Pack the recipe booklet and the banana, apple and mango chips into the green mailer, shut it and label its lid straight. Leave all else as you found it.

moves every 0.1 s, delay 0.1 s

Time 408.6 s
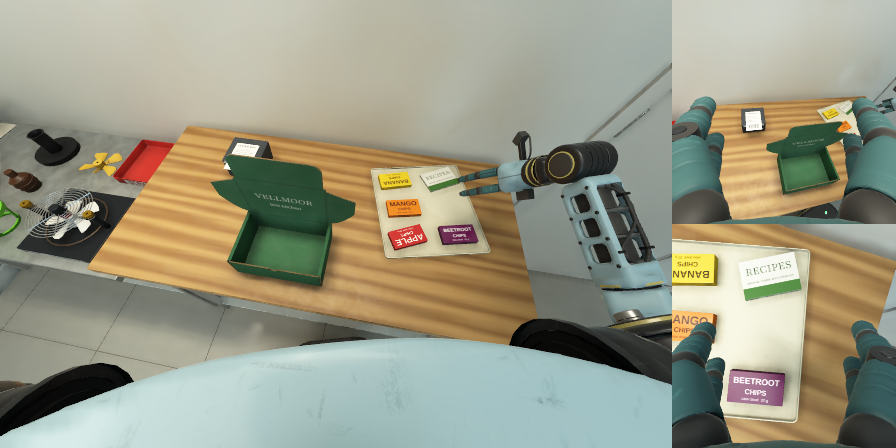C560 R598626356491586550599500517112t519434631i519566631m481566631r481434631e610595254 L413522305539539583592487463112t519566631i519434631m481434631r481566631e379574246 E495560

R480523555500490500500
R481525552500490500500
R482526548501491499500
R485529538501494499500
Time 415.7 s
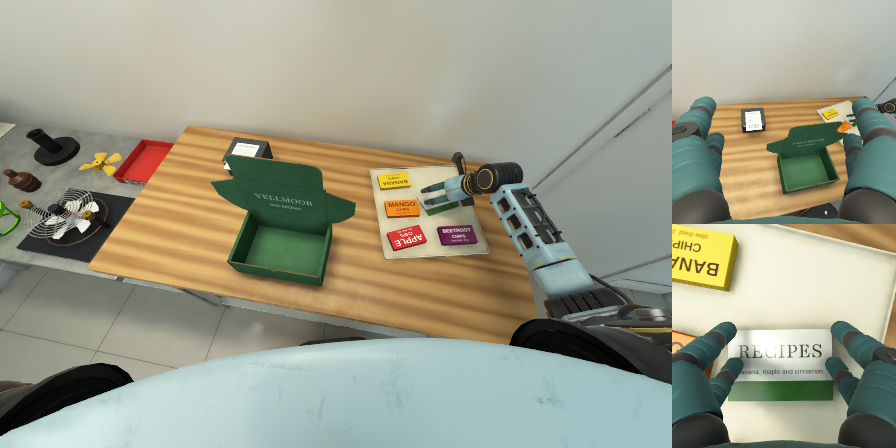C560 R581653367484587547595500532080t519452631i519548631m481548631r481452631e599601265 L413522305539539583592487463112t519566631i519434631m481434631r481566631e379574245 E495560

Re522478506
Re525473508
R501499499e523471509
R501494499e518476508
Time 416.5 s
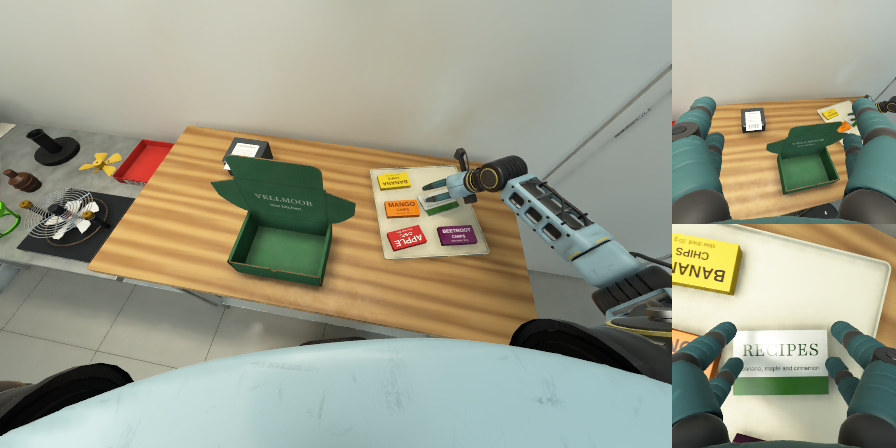C560 R580648366484587547595500532080t519452631i519548631m481548631r481452631e610588268 L413522305539539583592487463112t519566631i519434631m481434631r481566631e379574245 E495560

R474468474498490500500
R464470464498486500500
R458472458497484500500
R455474456497484500500
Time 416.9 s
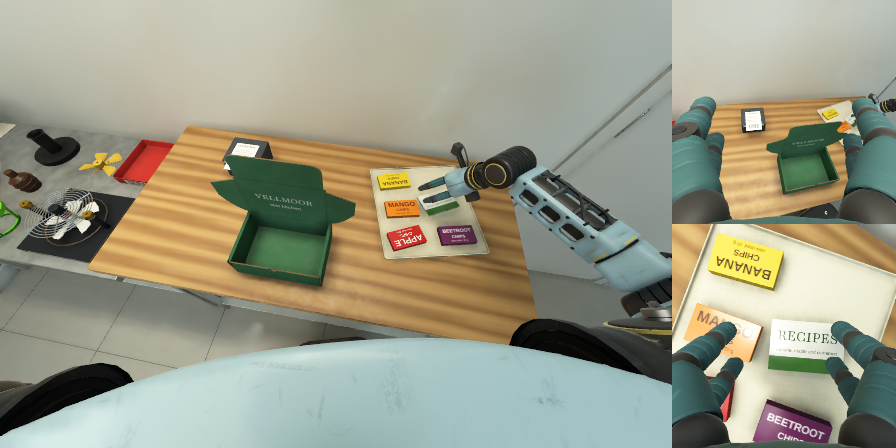C560 R571637357479587544590500543080t519452631i519548631m481548631r481452631e615583265 L413522305539539583592487463112t519566631i519434631m481434631r481566631e379574245 E495560

R454475456497485500500
R452479457
R450483459
R446489460499503501500
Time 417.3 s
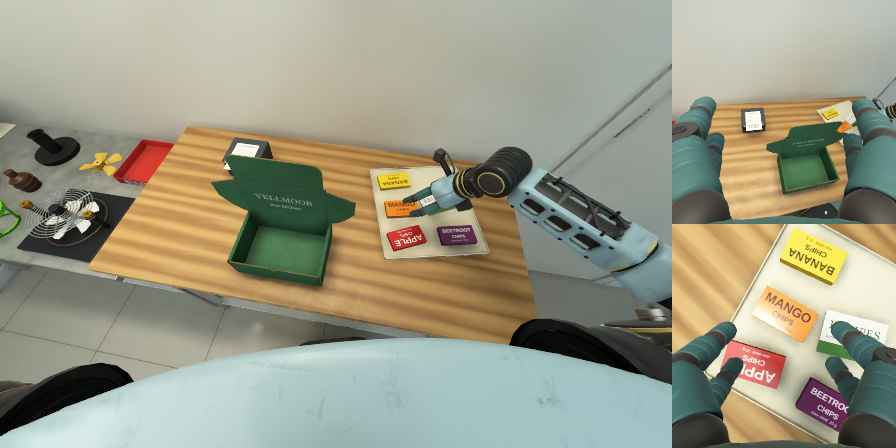C560 R558630345474588539583500555080t519452631i519548631m481548631r481452631e618579262 L413522305539539583592487463112t519566631i519434631m481434631r481566631e379574246 E495560

R443494461499509501500
R442497462500515501500
R441498463501518500500e459546512
R441498464502519500500e450547514
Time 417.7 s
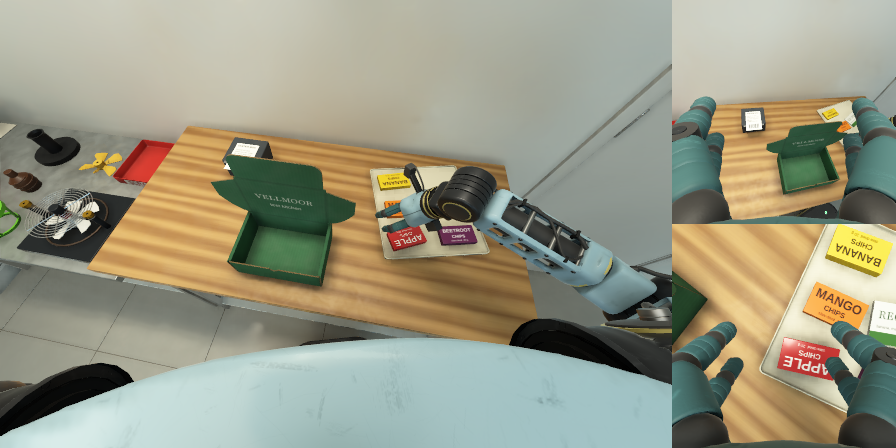C560 R537628330478589541589501546080t519452631i519548631m481548631r481452631e612588264 L413522305539539583592487463112t519566631i519434631m481434631r481566631e379574246 E495560

R440499465502519500500e441545515
R439499470501518500500
R438499476501516500500
R437499485501513501500
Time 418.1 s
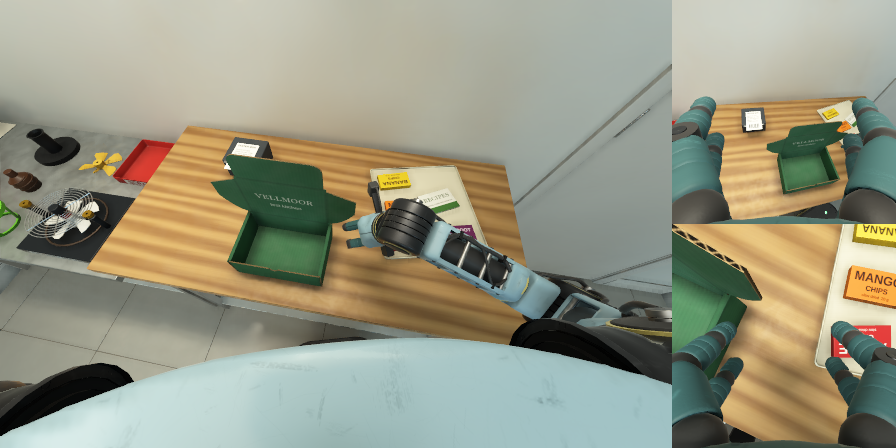C560 R516628319488588546597500525080t519452631i519548631m481548631r481452631e594604268 L413522305539539583592487463112t519566631i519434631m481434631r481566631e379574246 E495560

R436500494502510501500e428516516
R434500501502508501500e430507517
R434501506501506500500e431500517
R433501508501505501500e430496509
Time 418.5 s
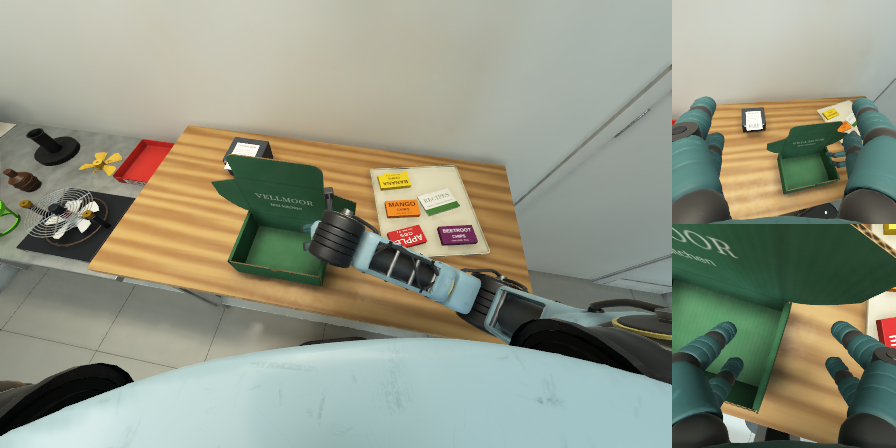C560 R494628317494587549599500513080t519452631i519548631m481548631r481452631e569611274 L413522305539539583592487463112t519566631i519434631m481434631r481566631e379574246 E495560

R434501509501505501500
R439501508501505501500
R449501507501504501500e454482511
R466501505e472484513
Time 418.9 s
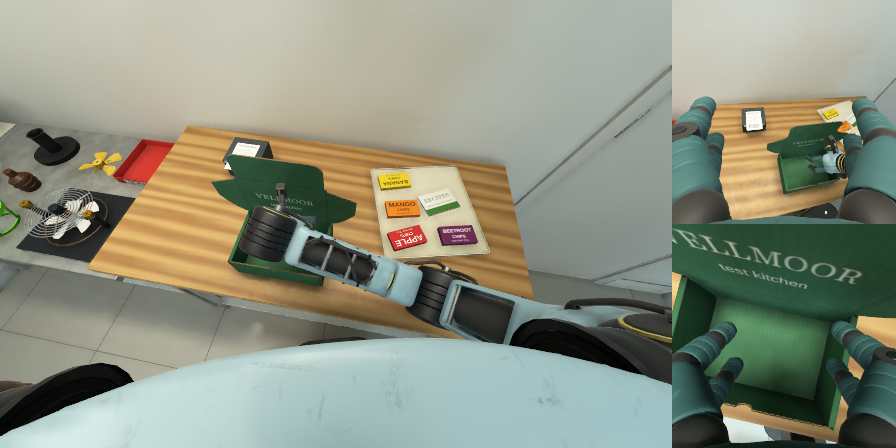C560 R475628320498587550600499506080t519452631i519548631m481548631r481452631e545609276 L413522305539539583592487463112t519566631i519434631m481434631r481566631e379574245 E495560

Re488490511
R496501501
R501500500
hold
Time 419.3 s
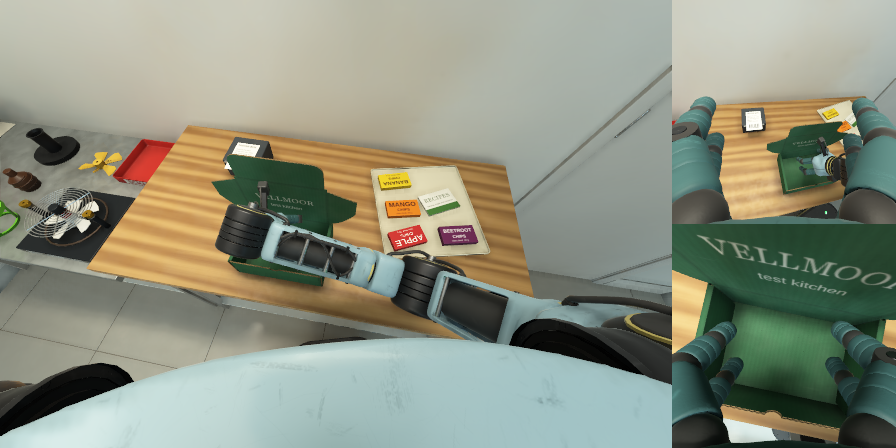C560 R466628321498587550600499504080t519452631i519548631m481548631r481452631e538604279 L414522305539539583592487463112t519566631i519434631m481434631r481566631e379574245 E495560

hold
R507504494499497500500t500495500i500506500m500506500r500494500
R514507489498493500500e516510491
R525507480497487499500m500505500e528517484
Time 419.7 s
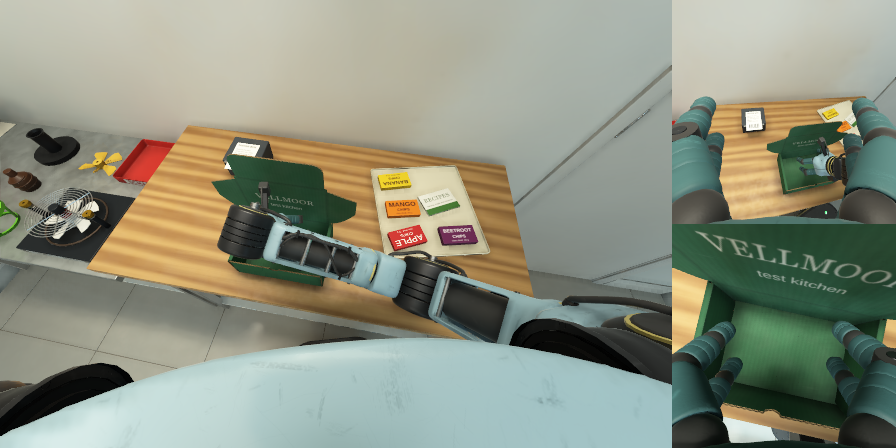C560 R467629320497587550600500506085t519449631i519550631m481550631r481450631e539605279 L413522305539539583592487463112t519566631i519434631m481434631r481566631e380574245 E495560

R534504474496482499500i500502500
R539502470496479499500
R541501469495478499500
R542501472495477498500
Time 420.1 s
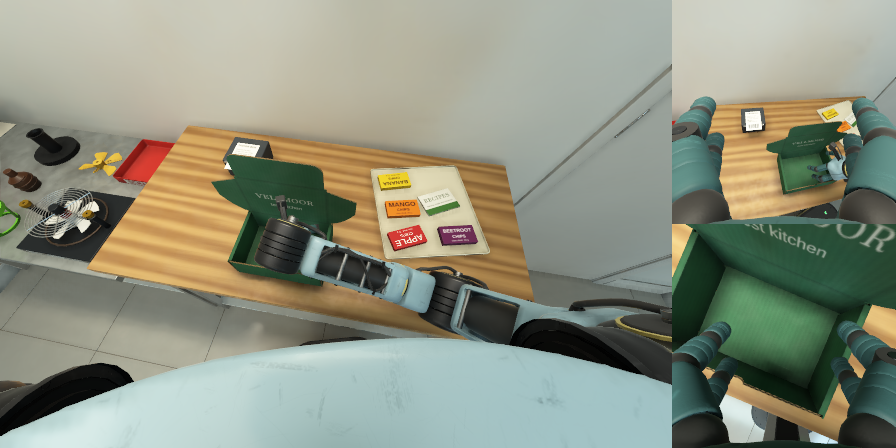C560 R477631312488589544596500527090t519447631i519553631m481553631r481447631e551610275 L413522305539539583592487463112t519566631i519434631m481434631r481566631e379574246 E495560

R543501476495477498500e554500495
R546502485496477498500e557494497
R548502495496477498500e560488498
R551503509497477498500e562481499
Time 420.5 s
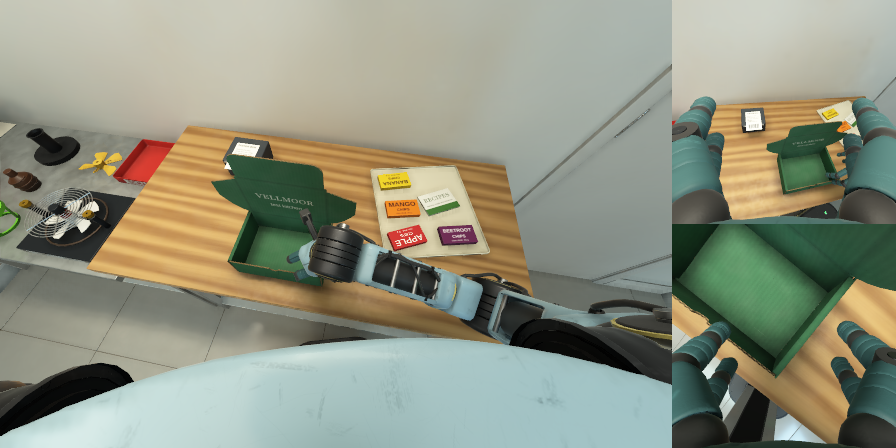C560 R489631305479591536587500549091t519447631i519553631m481553631r481447631e570611272 L413522305539539583592487463112t519566631i519434631m481434631r481566631e379574246 E495560

R553503520498477498500e563474500
R555504530499477499500e562468500
R556504535500476499500
R557504538500476500500
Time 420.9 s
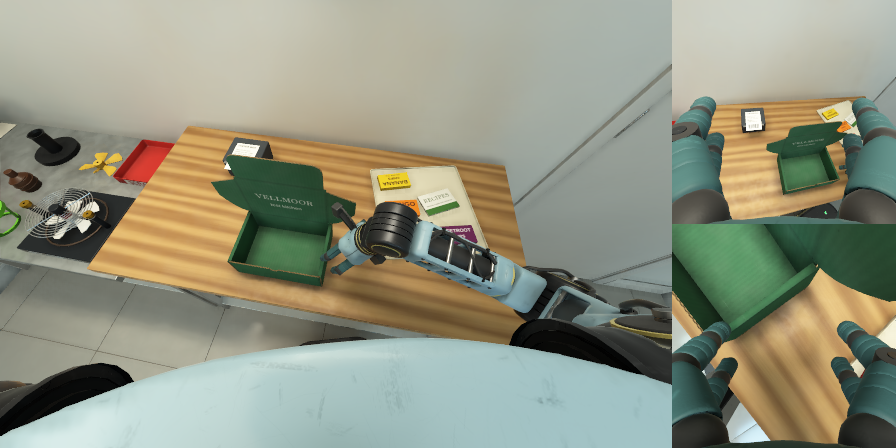C560 R506633310472592527570500571091t519447631i519553631m481553631r481447631e591604272 L413522305539539583592487463112t519566631i519434631m481434631r481566631e379574246 E495560

R557503539500477500500
R557503539500477500500
R556502539501477500500
R556503538501477500500
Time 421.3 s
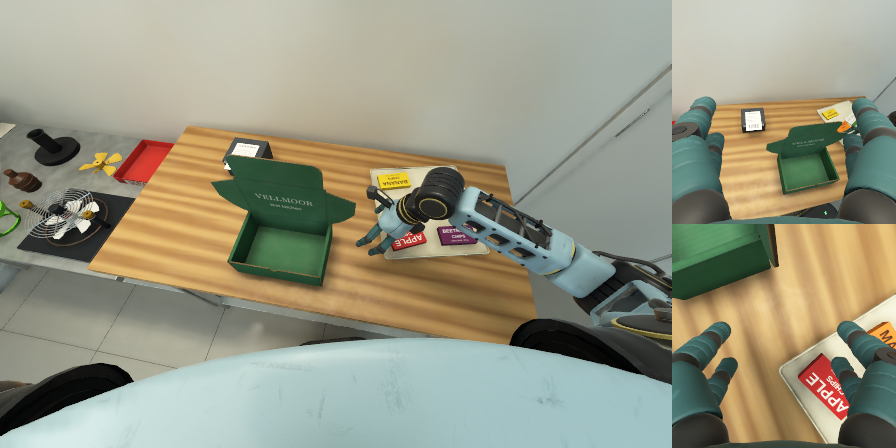C560 R527634325466592517545501589091t519447631i519553631m481553631r481447631e607591271 L413522305539539583592487463112t519566631i519434631m481434631r481566631e379574246 E495560

R556503538501477500500
R556504538500476499500
R555503539500476499500
R555504538500476499500
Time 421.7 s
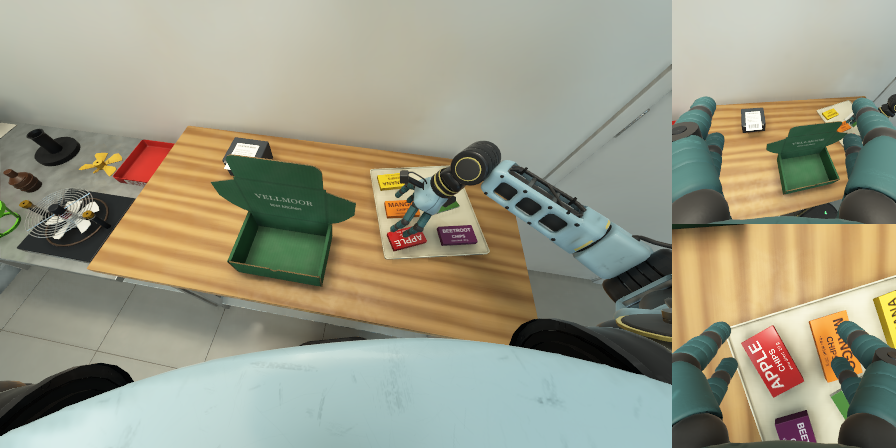C560 R546636338462592507519500598091t519447631i519553631m481553631r481447631e612583272 L413522305539539583592487463112t519566631i519434631m481434631r481566631e379574246 E495560

R554504538500476499500
R555504538501476499500
R554505537501477499500
R549507534501478499500
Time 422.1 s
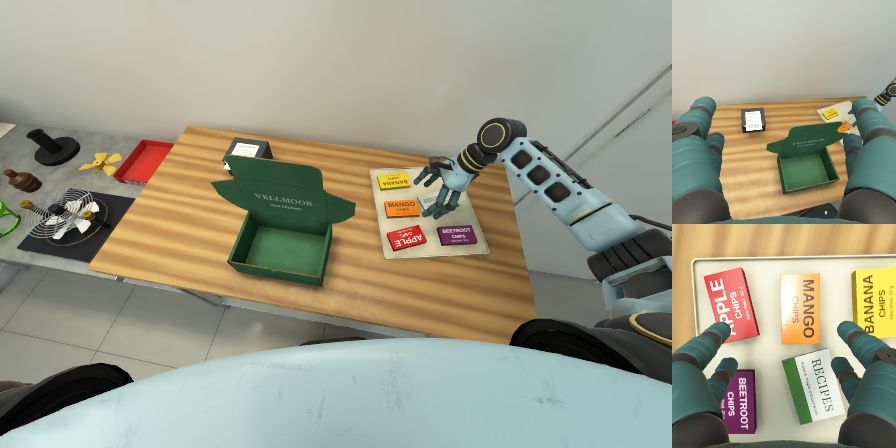C560 R565637352462592496491500600091t519447631i519553631m481553631r481447631e609582279 L413522305539539583592487463112t519566631i519434631m481434631r481566631e379574245 E495560

R541511529500481499500
R526519520500485498500
R513526510500490498500
R501528502
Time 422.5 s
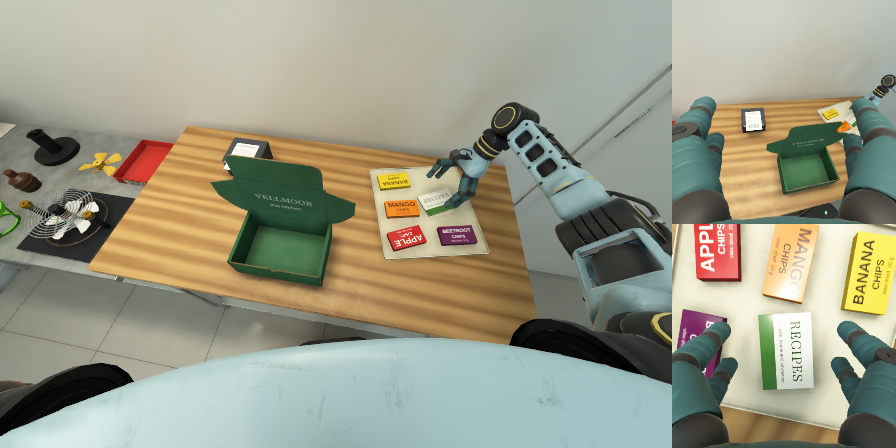C560 R578641361463592488470500595091t519447631i519553631m481553631r481447631e599580290 L413522305539539583592487463112t519566631i519434631m481434631r481566631e379574245 E495560

R496526498
R496517497
R498509498
hold
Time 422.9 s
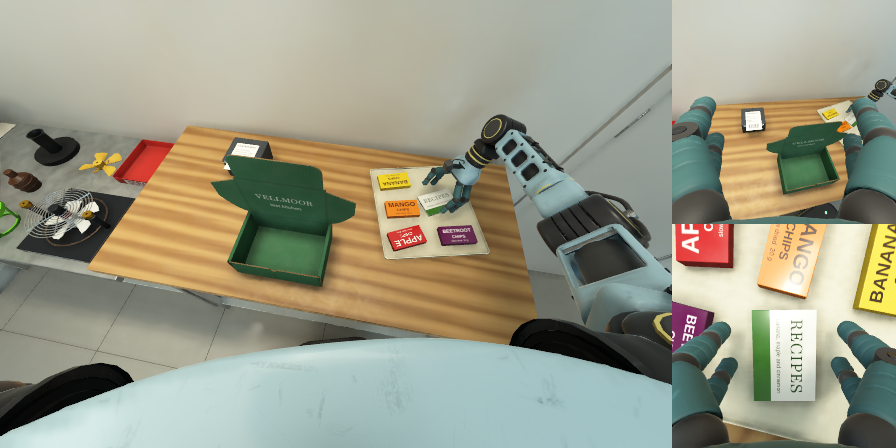C560 R577649361464593487467500594091t519447631i519553631m481553631r481447631e595582293 L413522305539539583592487463112t519566631i519434631m481434631r481566631e379574245 E495560

hold
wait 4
R500499498
hold
hold
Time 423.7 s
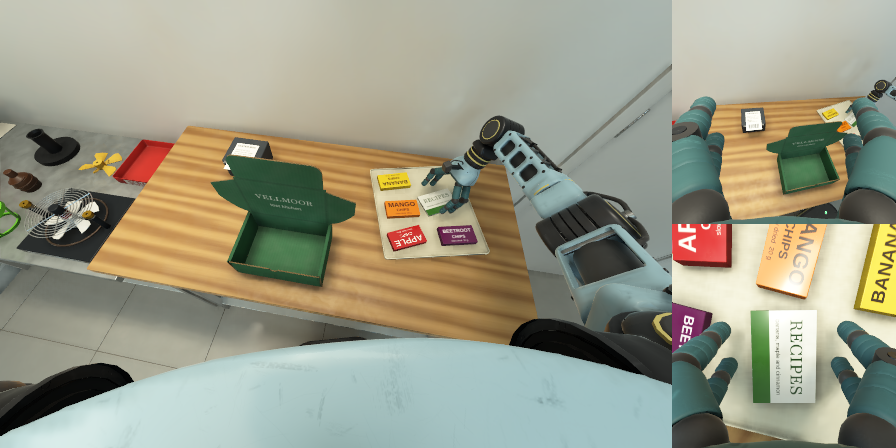C560 R577650361465593487467500594091t519447631i519553631m481553631r481447631e594582293 L413522305539539583592487463112t519566631i519434631m481434631r481566631e379574245 E495560

hold
R500504499
R500509499
R500512498
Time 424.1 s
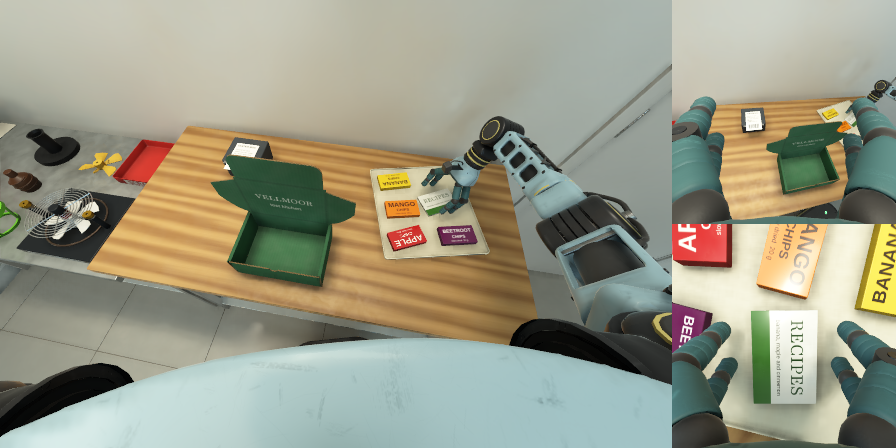C560 R577651361465593487467500595091t519447631i519553631m481553631r481447631e594582293 L413522305539539583592487463112t519566631i519434631m481434631r481566631e379574245 E495560

R500513498
R500513498
R500513498
hold
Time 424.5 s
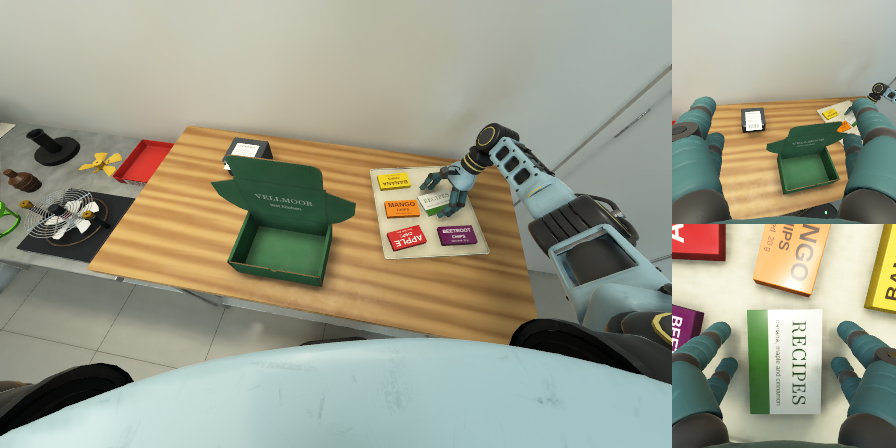C560 R577655361464593487467500595091t519447631i519553631m481553631r481447631e592583294 L413522305539539583592487463112t519566631i519434631m481434631r481566631e379574245 E495560

R500504499
hold
hold
hold
R501501499
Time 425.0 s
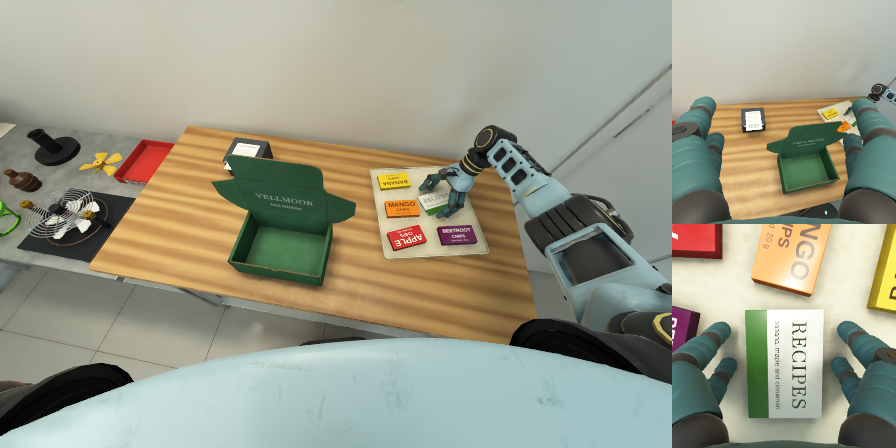C560 R577656362465593488467500594091t519447631i519553631m481553631r481446631e591584295 L413522305539539583592487463112t519566631i519434631m481434631r481566631e379574246 E495560

R501498498t500505499i500494500m500493500r500507500
Rt500511499i500487500m500487500r500513500
Rt500511500r500513500
Rt500513500i500488500m500487500r500513500
Rt500513500i500488500m500487500r500513500
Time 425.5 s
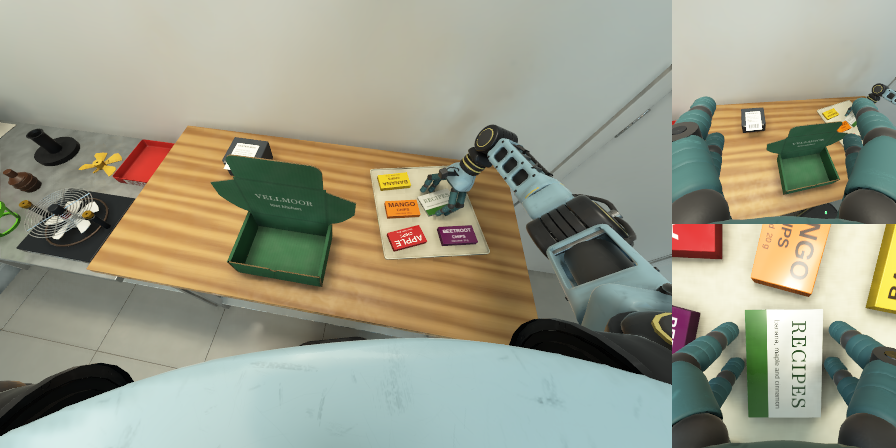C560 R577656361465593488467500595072t519456631i519544631m481545631r481455631e592584294 L413522305539539583592487463112t519566631i519434631m481434631r481566631e379574245 E495560

R500499499t500501500i500497500m500495500r500504500
Rt500505499i500488499m500484499r500515499
Rt500504500i500488499m500481499r500518499
Rt500501500i500496500m500489500r500511500
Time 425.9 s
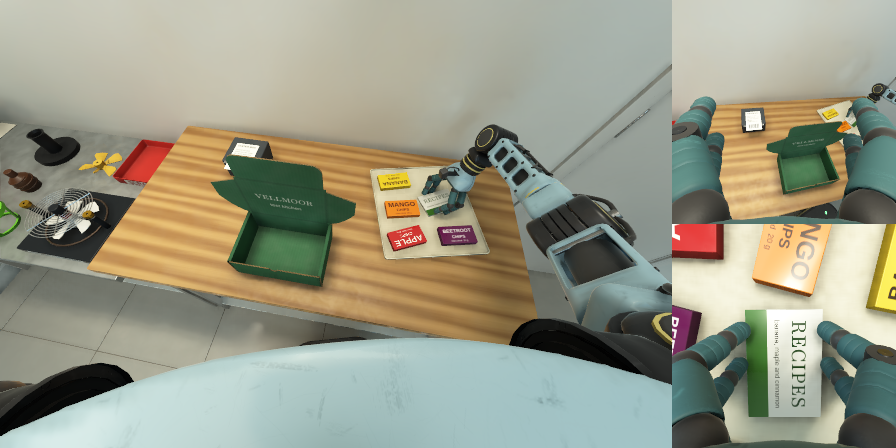C560 R577656361465593487467500595056t519464631i519535631m481543631r481457631e592584294 L413522305539539583592487463112t519566631i519434631m481434631r481566631e379574245 E495560

Rt500498500i500502500m500492500r500509500
hold
Rt500498500
Ri500502500
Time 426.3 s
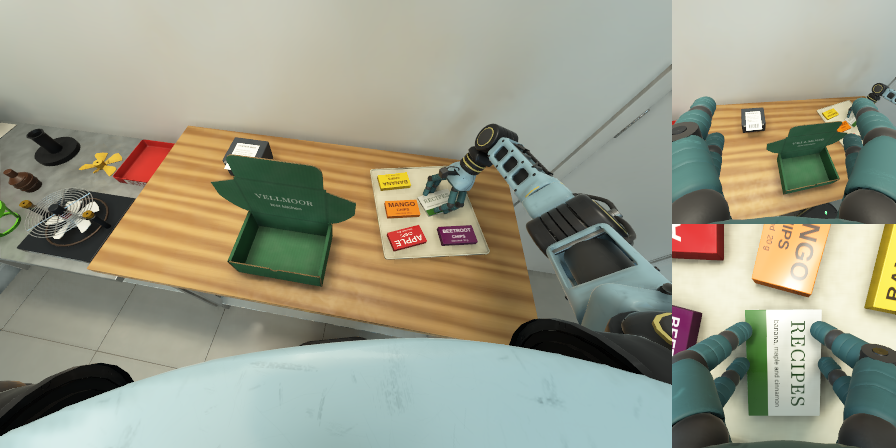C560 R577655361465593488467500595050t519465631i519531631m481541631r481458631e592584295 L413522305539539583592487463112t519566631i519434631m481434631r481566631e379574246 E495560

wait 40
R500500498
hold
hold
Rt500506499i500495499m500487499r500513499
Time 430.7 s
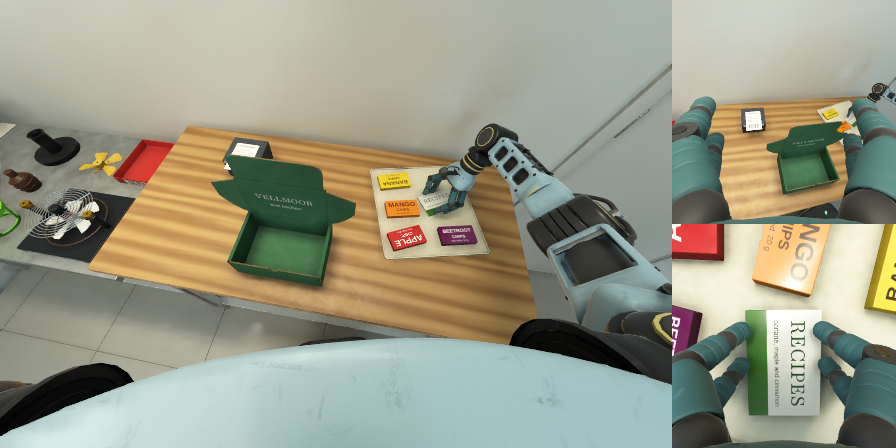C560 R577655361465593488467500595052t519464631i519532631m481540631r481459631e592584294 L413522305539539583592487463112t519566631i519434631m481434631r481566631e379574246 E495560

Ri500493499m500486499r500513499
R501501499t500508500i500491499m500486499r500514499
Rt500507500i500491499m500487499r500514499
Ri500492499m500485498r500515498
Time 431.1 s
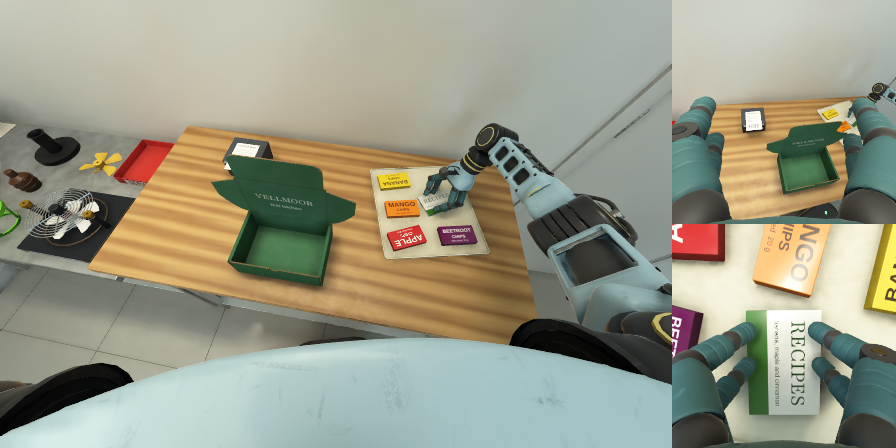C560 R577655361465593488467500595041t519470630i519527630m481534631r481465631e592584294 L413522305539539583592487463112t519566631i519434631m481434631r481566631e379574246 E495560

Rt500497501i500506501m500496500r500505500
R500498498m500495500r500506500
R500491498r500507500
R501485499m500494500
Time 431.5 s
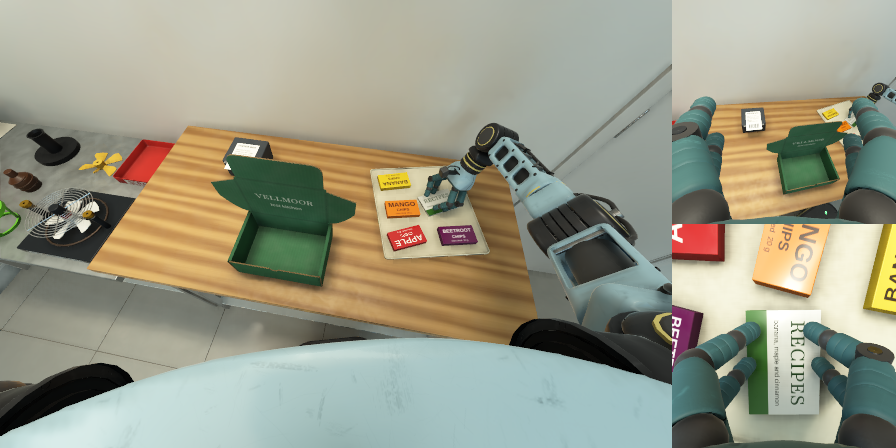C560 R577655361465593488467500594036t519472631i519524630m481534631r481465631e592583294 L413522305539539583592487463112t519566631i519434631m481434631r481566631e379574246 E495560

R500479499m500493500r500508500
R500481498m500492500
Rm500491500r500509499
Rm500490499r500510499
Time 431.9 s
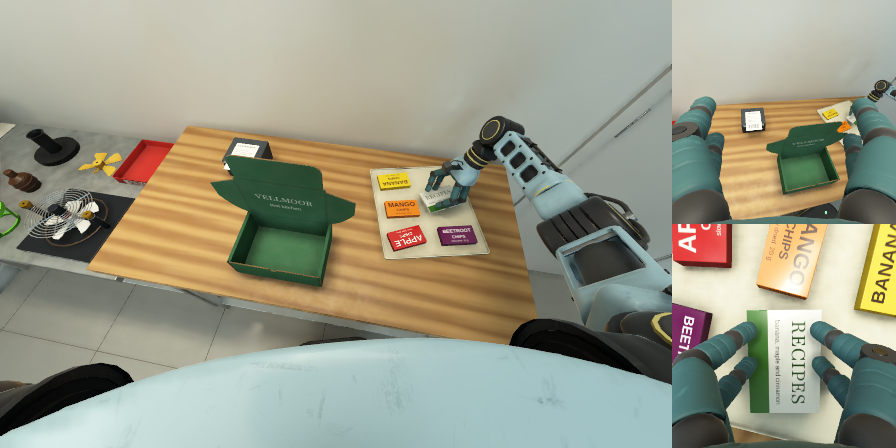C560 R577649361465593488467500595045t519470631i519530631m481535632r481466632e595583292 L413522305539539583592487463112t519566631i519434631m481434631r481566631e379574245 E495560

Rm500489499r500510499
Rm500489498r500511498
Rm500488498r500512498
R500498498m500487498
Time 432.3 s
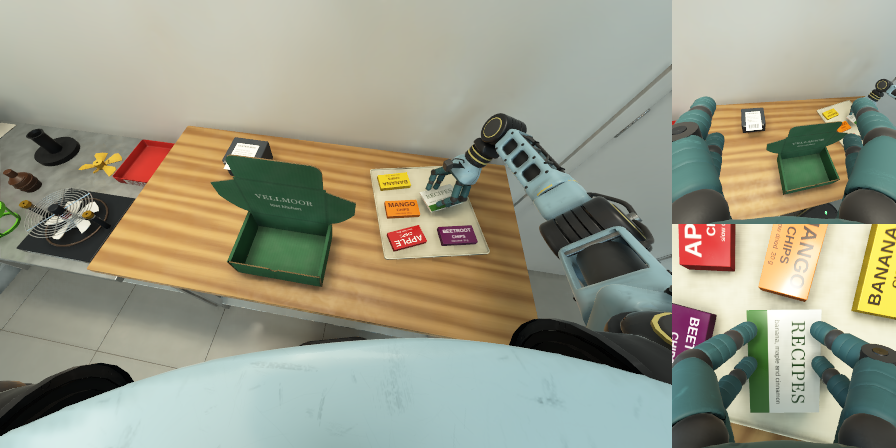C560 R577648361465593487467500594045t519470631i519530631m481535632r481466632e595582292 L413522305539539583592487463112t519566631i519434631m481434631r481566631e379574245 E495560

R497493496500501500500m500486497r500513497
R492488492500504500500r500514497
R480485483499510499500m500485497e521502480
R470484473498516499500m500484497r500516497e527502472
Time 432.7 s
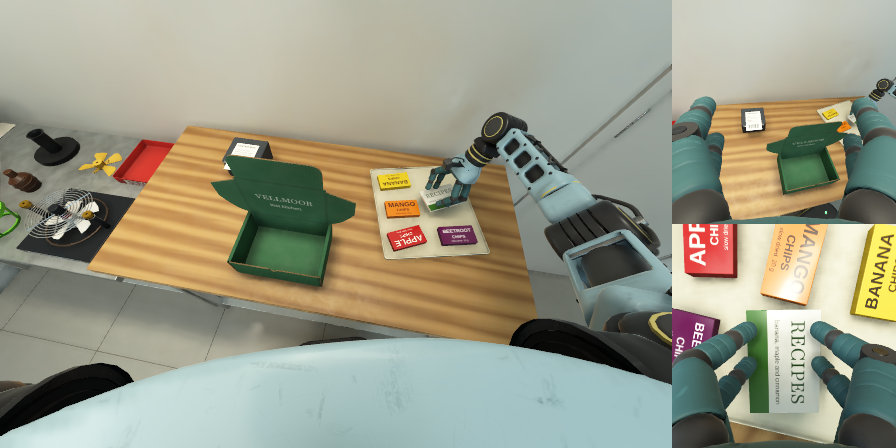C560 R575646360465593488470500595045t519470631i519530631m481534632r481465632e597583291 L413522305539539583592487463112t519566631i519434631m481434631r481566631e379574245 E495560

R462484466497520499500m500484496r500516496
R458484462497522500500m500483496r500517496
R457484462497523500500m500482496r500518496
R456484462497523500500
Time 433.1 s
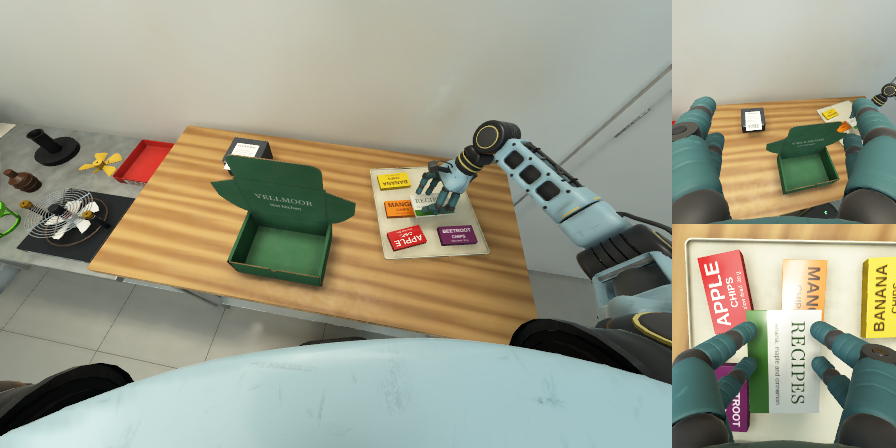C560 R563641349465593495493503600045t519470631i519530631m481534631r481465631e606583281 L413522305539539583592487463112t519566631i519434631m481434631r481566631e379574245 E495560

R456484463496523499500m500481496r500519496
R456484463496523500500m500480496r500520496
R457484463497523500500m500479495r500521495
R457485463497523500500
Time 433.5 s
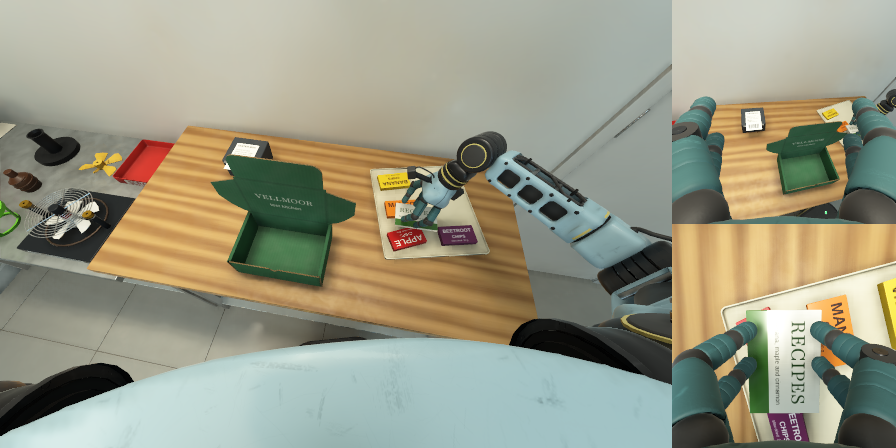C560 R548635337465594501520506598045t519470631i519530631m481534631r481466631e611583274 L413522305539539583592487463112t519566631i519434631m481434631r481566631e379574245 E495560

R457485463497523499500m500478495r500522495
R457484463497523499500m500477495r500523495
R457484463497523499500m500477494r500523494
R457485464497523500500m500476494r500524494
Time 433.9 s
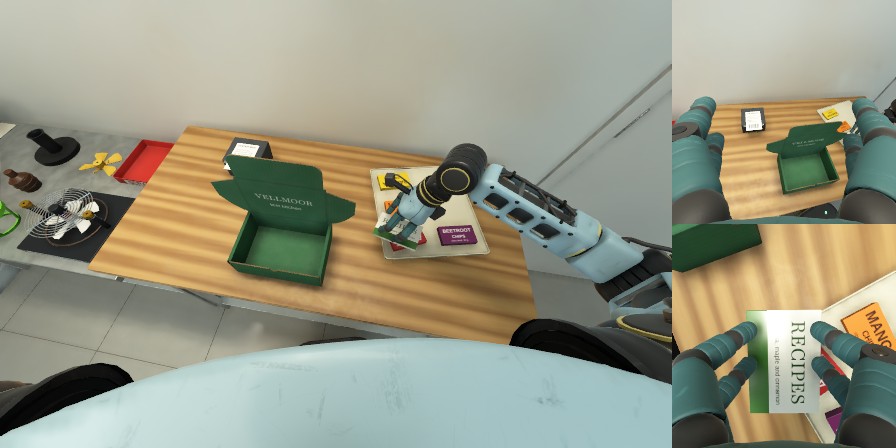C560 R533630325468594507546508589045t519470631i519530631m481534631r481466631e611585273 L413522305539539583592487463112t519566631i519434631m481434631r481566631e379574246 E495560

R457486467497523500500m500475494r500525494
R456488471498523499500
R454491478499523499500m500474493r500526493
R451495485500522499500m500473493r500527493
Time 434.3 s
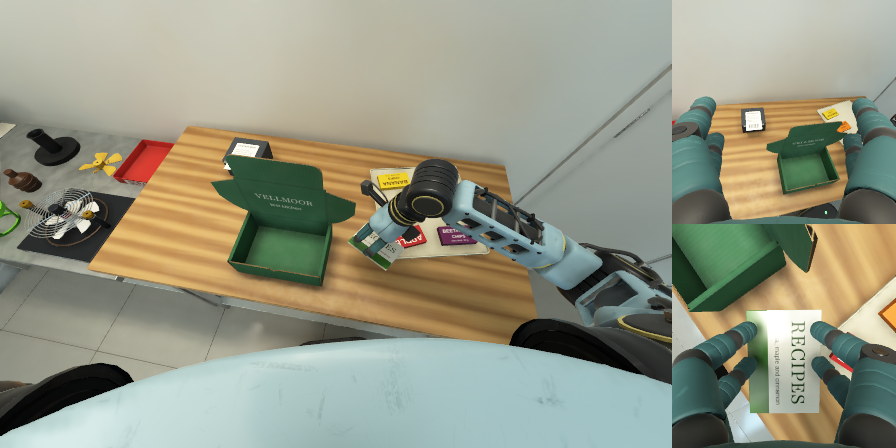C560 R519626314472595513568510573045t519470631i519530631m481534631r481466631e603592275 L413522305539539583592487463112t519566631i519434631m481434631r481566631e379574246 E495560

R449499494502522499500
R448502500503522498500m500472492r500528492e440520520
R446504506504523498500m500471492r500529492e437514519
R445506508504523498500r500530492e436510516
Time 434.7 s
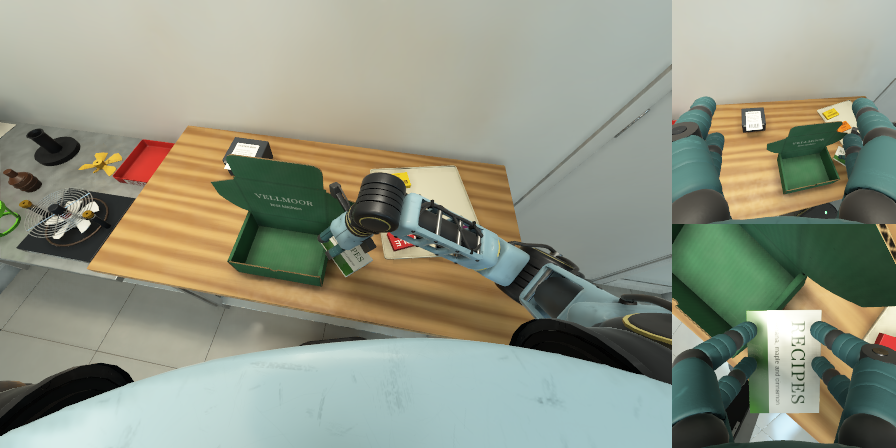C560 R504626312477595520583508555045t519470631i519530631m481534631r481466631e585601282 L413522305539539583592487463112t519566631i519434631m481434631r481566631e379574246 E495560

R445507510505522499500m500470491r500530491
R446508510505522499500m500469491r500531491
R446508510505522498500
R447507510505522498500m500468490r500532490
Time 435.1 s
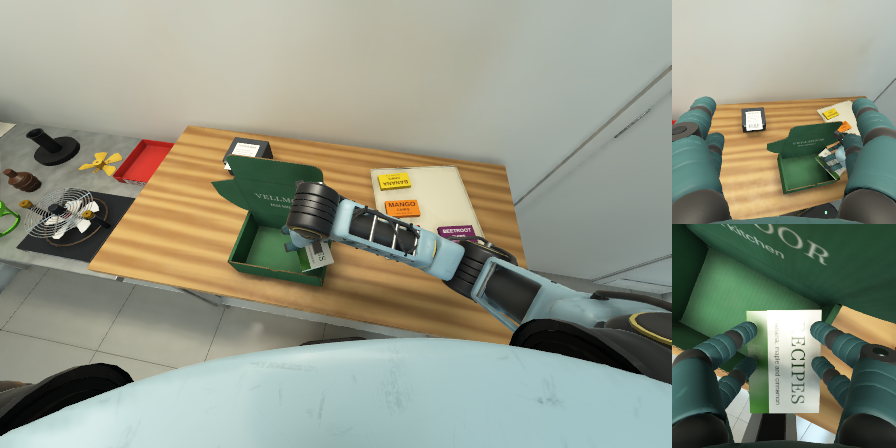C560 R483629316488594531596503528045t519470631i519530631m481534631r481466631e562604286 L413522305539539583592487463112t519566631i519434631m481434631r481566631e379574245 E495560

R453506509505519499500m500467490r500533490e443489500
R462505508504516499500e455488500
R477504505m500466489r500534489
R490502502501505500500r500535489
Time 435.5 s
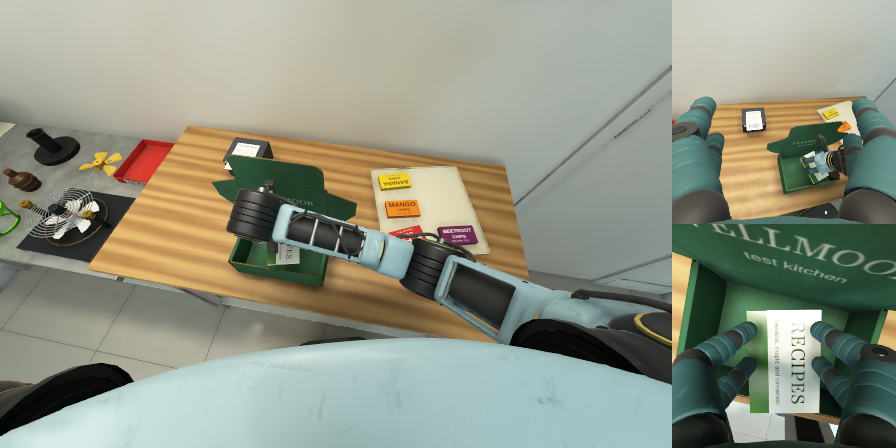C560 R467631320498593537600499506045t519470631i519530631m481534631r481466631e543601286 L413522305539539583592487463112t519566631i519434631m481434631r481566631e380574245 E495560

Rm500465489
Rm500464488r500536488
Rr500537488
Rm500463487
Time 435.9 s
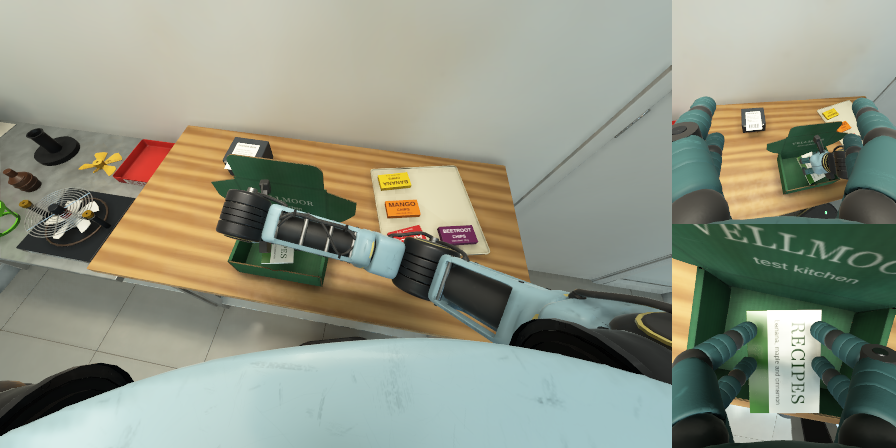C560 R465631320499593537600499504045t519470631i519530631m481534631r481466631e539600286 L414522305539539583592487463112t519566631i519434631m481434631r481566631e379574245 E495560

Rr500538487
Rm500462487
R502500500m500461486r500539486
Rr500540486
hold
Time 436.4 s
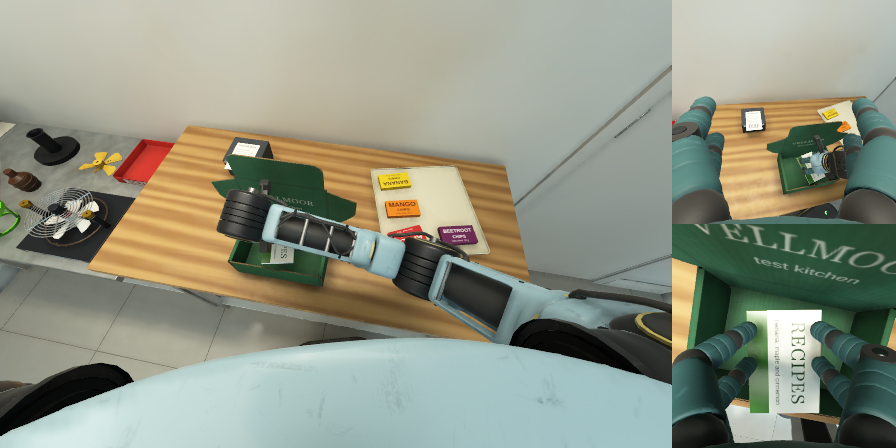C560 R465631320499593537600499504045t519470631i519530631m481534631r481466631e539600286 L413522305539539583592487463112t519566631i519434631m481434631r481566631e379574245 E495560

Rm500460485r500541485
hold
Rm500459485r500542485
hold
R502505500m500458485
R502515501m500458484r500542484
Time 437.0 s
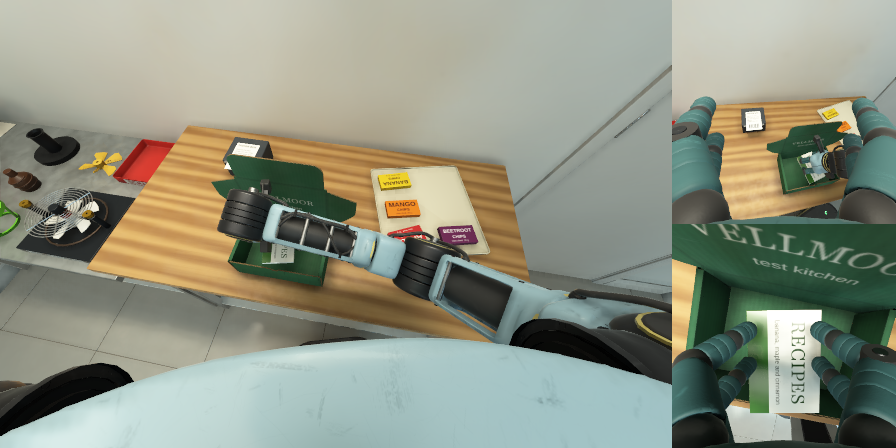C560 R465631320499593537600500504045t519470631i519530631m481534631r481466632e539600286 L413522305539539583592487463112t519566631i519434631m481434631r481566631e379574245 E495560

R503529503
R503541505
R503545505e502512485
R502541504e501511485
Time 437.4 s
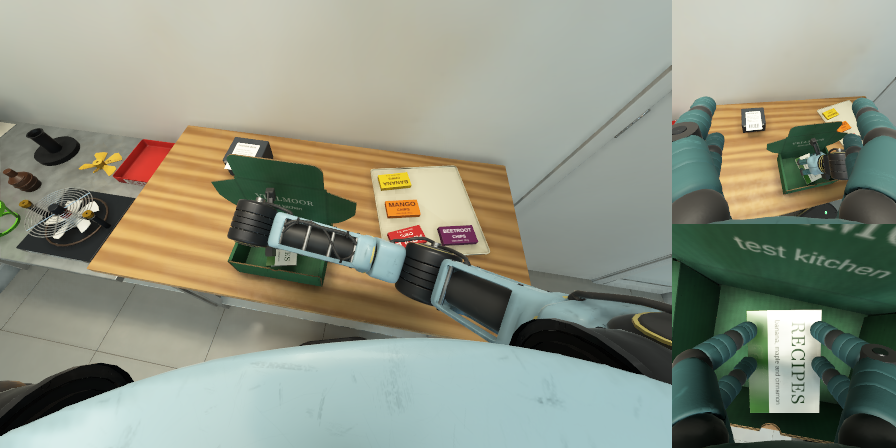C560 R466642322499593537600499504045t519470631i519530631m481534631r481466632e540602284 L413522305539539583592487463112t519566631i519434631m481434631r481566631e379574245 E495560

R502532502e500507489
R502524501
R502516501t500487500i500513501m500468491r500531491
Rt500482500i500518501m500475495r500525495
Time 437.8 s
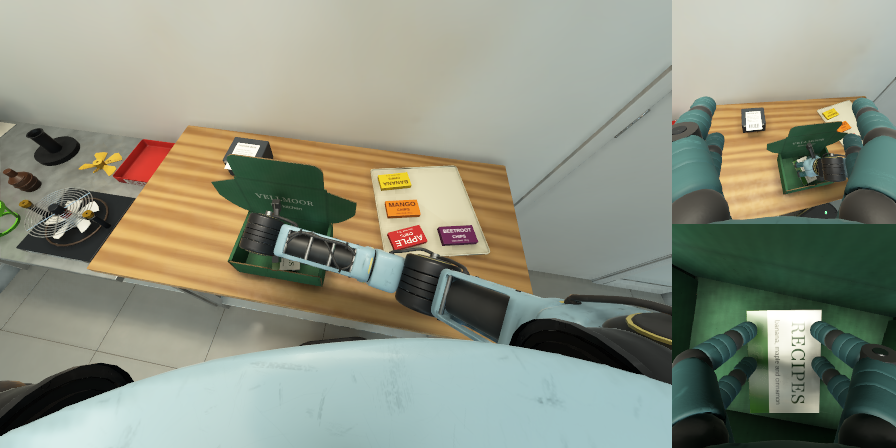C560 R466653323499593537600499504045t519469631i519530631m481534631r481466632e540604281 L413522305539539583592487463112t519566631i519434631m481434631r481566631e379574246 E495560

R501503500m500477495r500523495
Rm500480496r500520496
Rm500482497r500517497
Rm500485498r500515498
